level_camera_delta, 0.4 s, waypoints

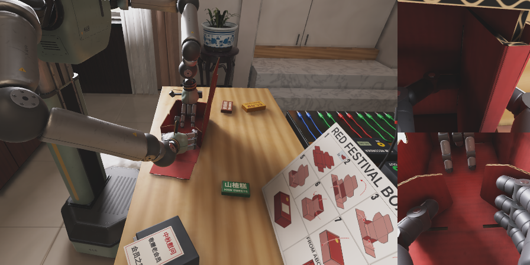R -52 539 727, 17 38 91, 98 0 -19, 65, tips 0 -39 145, 23 44 147, 0 44 147, -23 44 147. L -16 575 947, 8 99 9, 18 -10 98, 5, tips 0 13 127, 23 -103 129, 0 -9 128, -23 -100 131. Base. Camera 586, 1 58 81, 100 -3 0

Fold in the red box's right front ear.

R501501500500500500484t500507499i500493500m500493500r500492499 L500511502506500499495t500488494i500505505m500517491r500507506 B500500500
